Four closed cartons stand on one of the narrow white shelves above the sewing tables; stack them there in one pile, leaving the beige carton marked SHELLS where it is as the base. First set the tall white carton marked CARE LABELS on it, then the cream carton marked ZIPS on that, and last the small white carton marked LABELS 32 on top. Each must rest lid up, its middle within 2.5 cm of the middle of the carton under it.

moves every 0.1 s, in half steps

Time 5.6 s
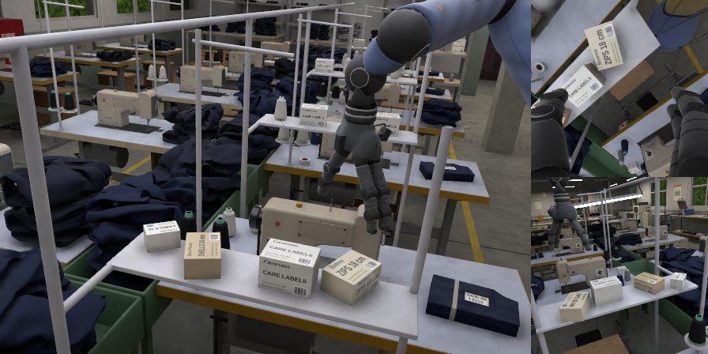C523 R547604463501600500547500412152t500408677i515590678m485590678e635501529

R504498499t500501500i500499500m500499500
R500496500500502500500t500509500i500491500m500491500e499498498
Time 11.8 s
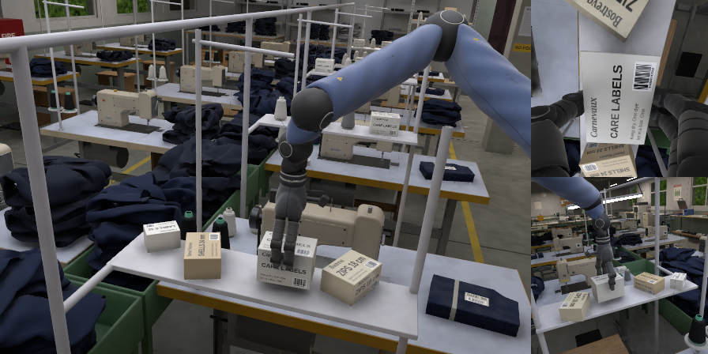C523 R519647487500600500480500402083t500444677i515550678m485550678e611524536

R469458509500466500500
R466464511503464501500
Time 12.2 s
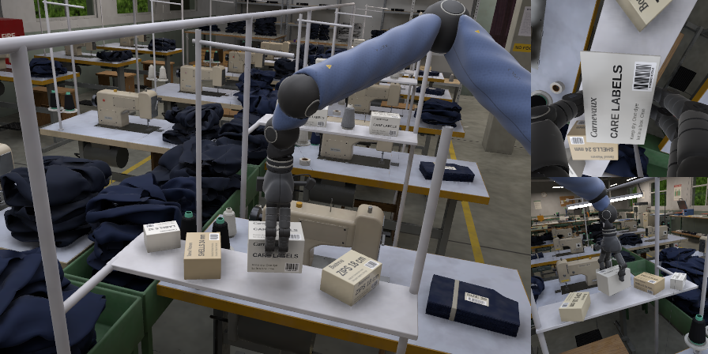C523 R510640489500600500507500400083t500444677i515550678m485550678e608518531

R452460513500462500500e472472463
R447458517501462502500e468474459
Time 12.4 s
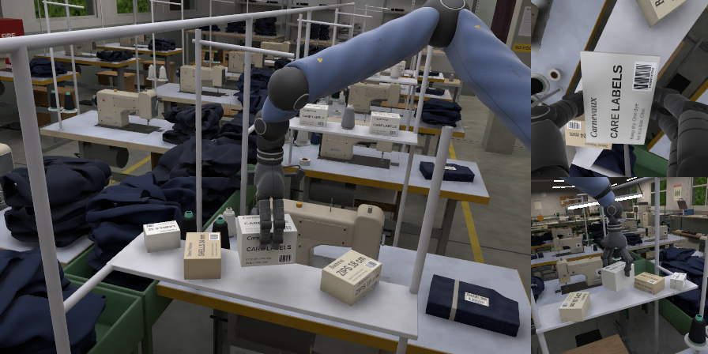C523 R505637491501600500521500402083t500444677i515550678m485550678e605514527

R442460517501462502500e463478458
R444464516501462502500e461482457
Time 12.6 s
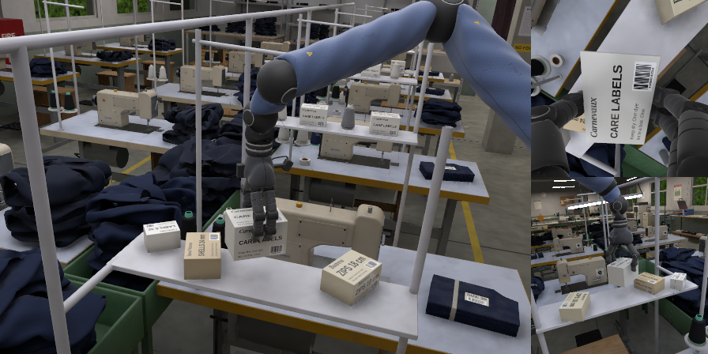C523 R498633493500600500534500406083t500444677i515550678m485550678e602511522

R450472514501464502500e462484461
R458480513501464502500
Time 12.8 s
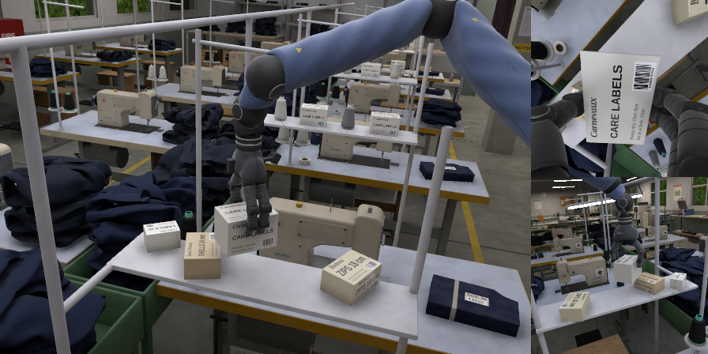C523 R492631494500600500547500412083t500444677i515550678m485550678e598509517

R464484511501462502500
R469488509501462502500
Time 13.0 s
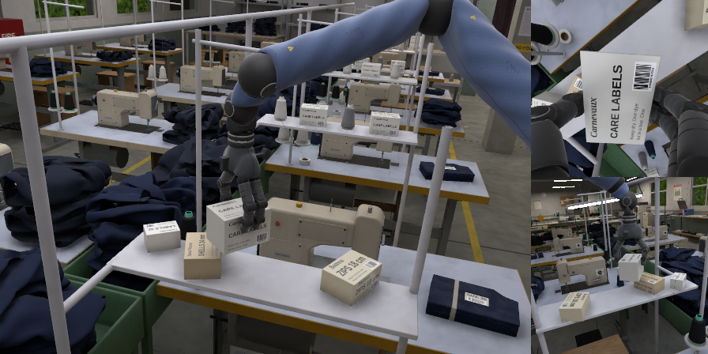C523 R488630496500600500559500419083t500444677i515550678m485550678e596507514

R471488508501462502500
R472490510501462502500
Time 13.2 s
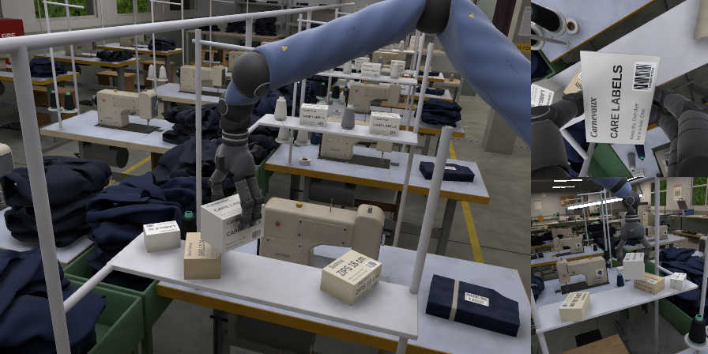C523 R485629497500600500570500429083t500444677i515550678m485550678e593506511

R471490508501462502500
R473492508500462500500
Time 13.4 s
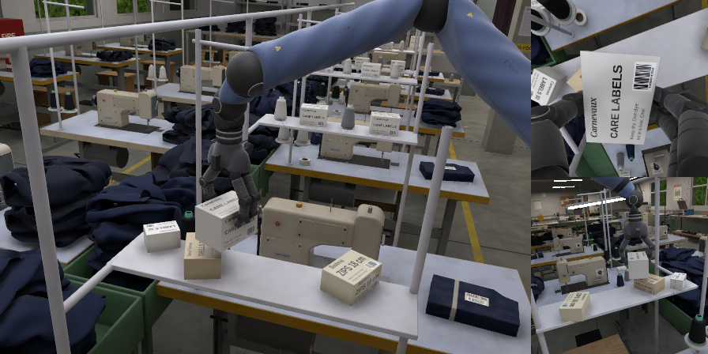C523 R482629498500600500579500439083t500444677i515550678m485550678e591505507

R473494508500462500500
R473494508501464502500
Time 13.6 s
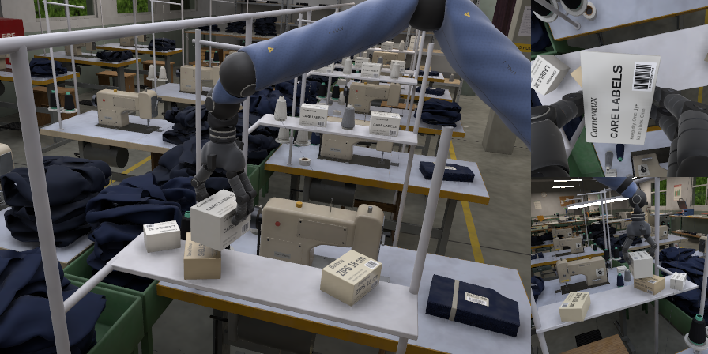C523 R478629499501600500587499451083t500444677i515550678m485550678e588504504

R475494507501464502500
R477496506501462502500
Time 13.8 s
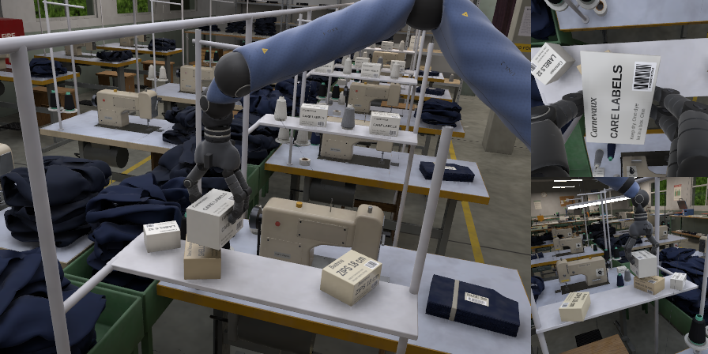C523 R475629500501600500593499463083t500444677i515550678m485550678e586503501

R479500506501462502500
R477500506501462502500
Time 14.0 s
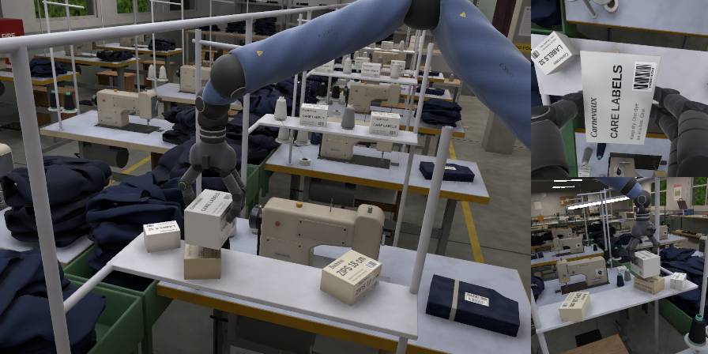C523 R472630500500600500597500477083t500444677i515550678m485550678e583503498

R477500506501462502500
R481504507501464502500
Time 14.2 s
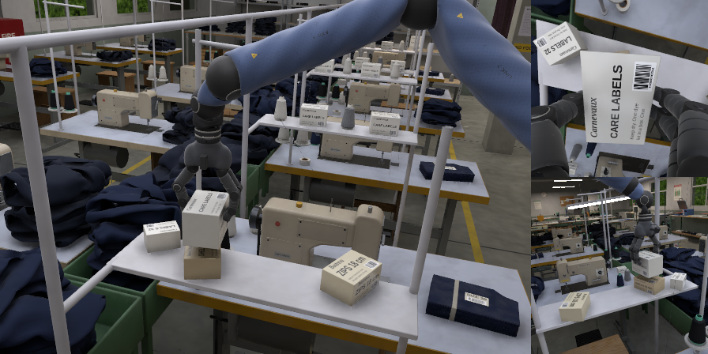C523 R470631501500600500600500491083t500444677i515550678m485550678e581503495

R485506506501468502500
R489508504500474500500
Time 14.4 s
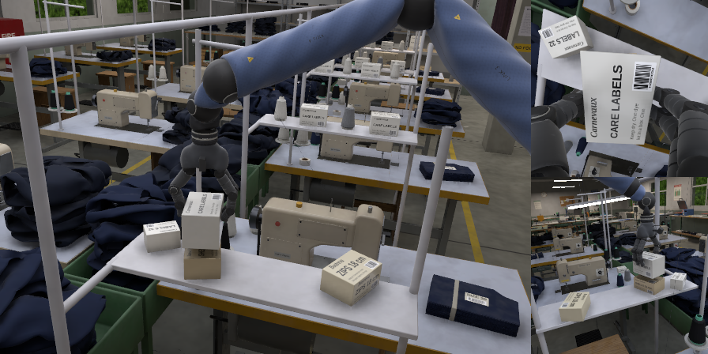C523 R468632502500600500600500502083t500444677i515550678m485550678e579503493

R490508502500480500500
R494510502501486502500
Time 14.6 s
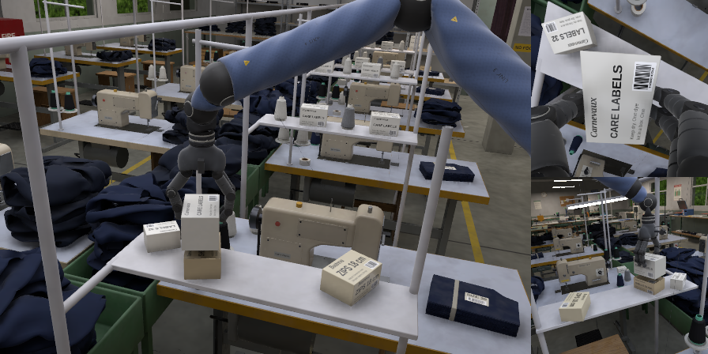C523 R467634502501600500600499509083t500444677i515550678m485550678e577504491

R500506500
hold
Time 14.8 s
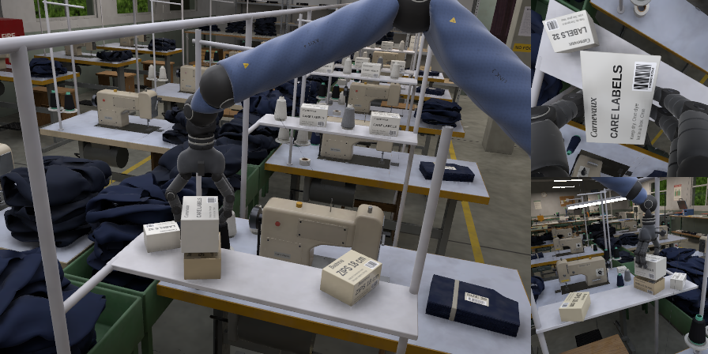C523 R466635502500600500599500511083t500444677i515550678m485550678e577504491

hold
hold
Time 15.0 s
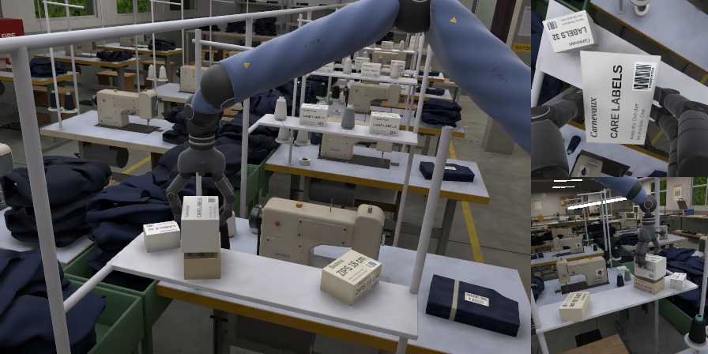C523 R466635502500600500599500511083t500444677i515550678m485550678e577504491

hold
hold
R504496499
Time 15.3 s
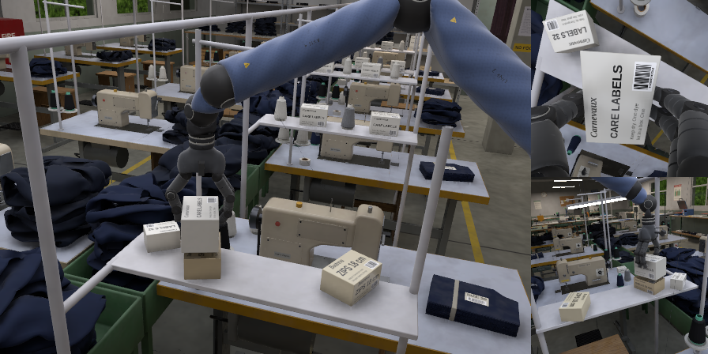C523 R466635502500600500599500511083t500444677i515550678m485550678e577504491

R506498500
R506500500
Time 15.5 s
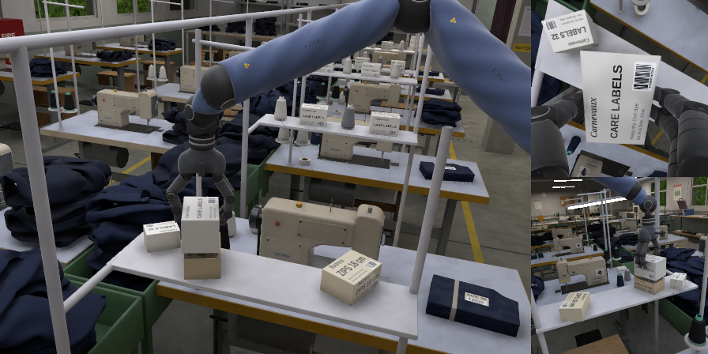C523 R467635502500600500599500511083t500444677i515550678m485550678e577505491

R507502502
R506502500
